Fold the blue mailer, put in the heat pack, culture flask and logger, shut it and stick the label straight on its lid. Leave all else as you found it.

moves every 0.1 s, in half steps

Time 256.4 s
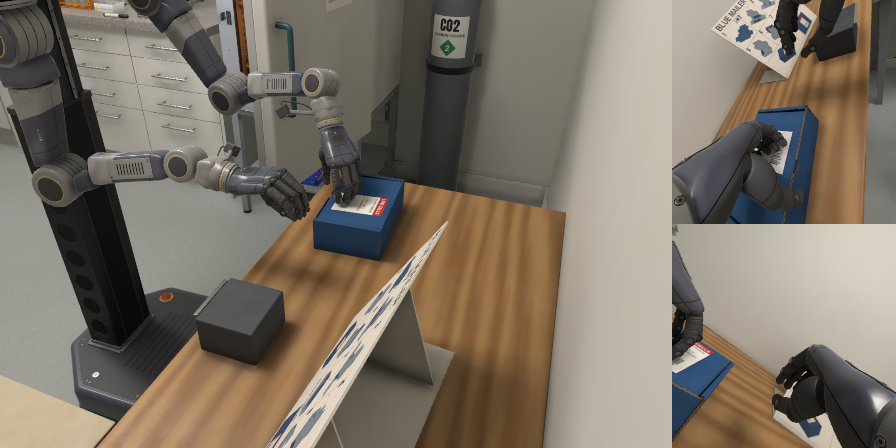C534 R484639472564574480571433477016t515531624i521562626m504563625r487563622l472565610e358636501 L501652520499600505462495592069t515495624i521411625m503409626r487411622l473411609e435620586

R498498500t500478500i500522500m500521500r500521500l499519500 L512430541t500517498m500481499r500485500l500488495
Rt500474500i500526500m500525500r500525500l499524498 L516450571t500513498i500491499m501490499
Rt500479500i500521500m500520500r500520500l500520497 L519462584i500497499m501498500r500493500l500494496
Rl501512497 L521468586r500496500
Rm500505500r500505500l501505498 L521470584
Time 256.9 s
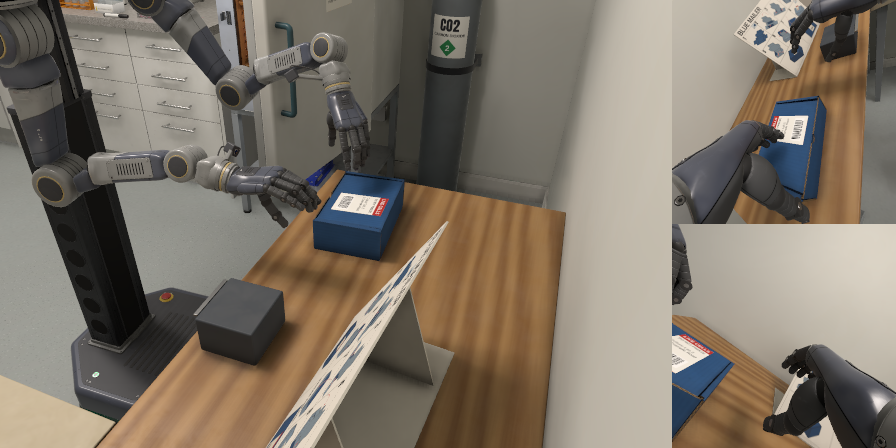C534 R484639472564574480571433477078t515501625i521594626m504593625r487594622l472594607e357636501 L506638538499600505462495592096t515512623i522395624m504393625r487394622l473399604e438619592

L521472584m500501500l499497498
L521470584
L521472578
Rl500499501 L511482547
L502494514
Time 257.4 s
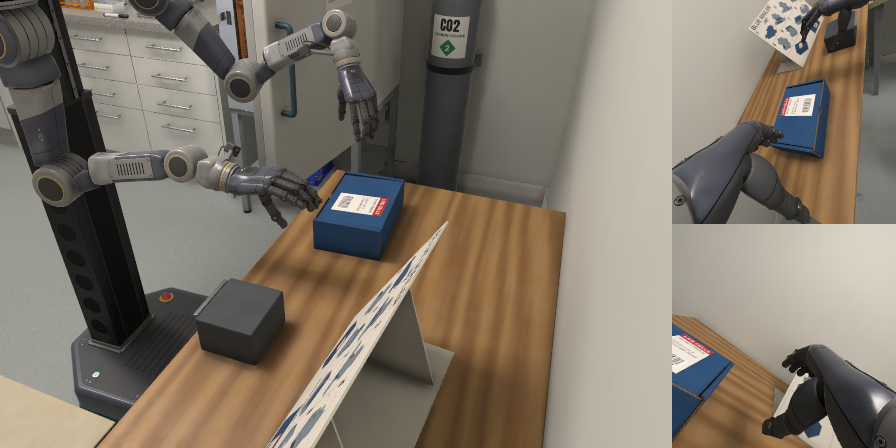C534 R484639472564574480571433477081t515499625i521595626m504594626r487595622l472596606e357636501 L511631558498600505462495592096t515513623i522394624m504394625r487393622l473399604e442616599

Rl500500501
Rl500501500 L498500498
hold
hold
hold
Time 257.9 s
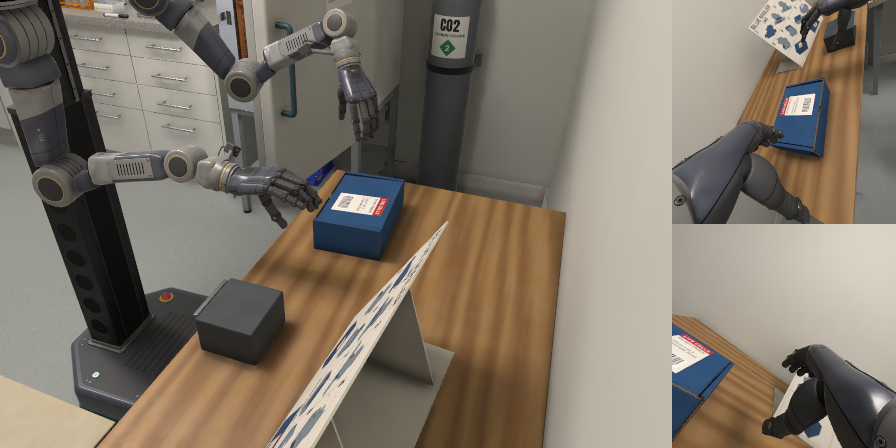C534 R484639472564574480571433477081t515499625i521595626m504594626r487595622l472596607e357636501 L511631558498600505462495592096t515513623i522394624m504394625r487393622l473399604e442616599

hold
hold
hold
hold
hold
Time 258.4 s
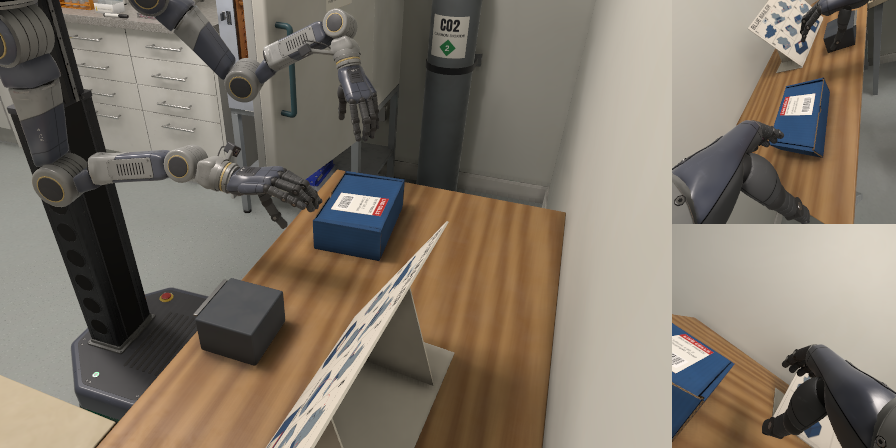C534 R484639472564574480571433477081t515499625i521595626m504594626r487595622l472596607e357636501 L511631558498600505462495592096t515513623i522394624m504394625r487393622l473399604e442616599

done
